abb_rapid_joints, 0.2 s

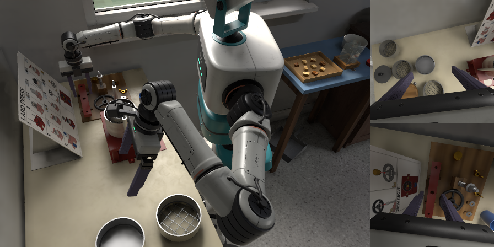R joints 73 26 -71 42 -109 85 88, 622 -304 67, 0 0 -100, -96 -27 0, 57. L joints 115 77 -87 136 -86 98 71, 369 309 312, 34 7 -94, 21 -98 0, 128. Torso joints 379. Base. Camera 284 798 997, -8 -69 -72, -100 8 4
T_ROB_R: MoveAbsJ [72.5,25.6,-71.0,41.5,-108.7,85.3,88.3], vmax, fine, tool0;
T_ROB_R: g_MoveTo 56.5;
T_ROB_L: MoveAbsJ [114.6,76.8,-87.3,136.0,-85.8,97.8,70.7], vmax, fine, tool0;
T_ROB_L: g_MoveTo 128.0;
Set_torso [379.4];
Set_base [0.0,0.0,0.0];

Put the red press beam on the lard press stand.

T_ROB_R: MoveAbsJ [72.1,23.7,-71.2,37.6,-108.7,84.1,86.9], vmax, fine, tool0;
